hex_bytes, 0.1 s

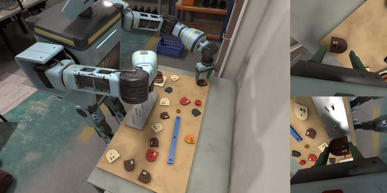R -19 691 715, 0 100 0, -89 0 45, 61. L 353 780 882, 0 100 1, -96 0 -28, 72. Base. Camera 840, -3 73 68, 100 4 0

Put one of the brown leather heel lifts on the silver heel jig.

7E68128738027FA7C086F8037F88067FE7FE7E9587800800800
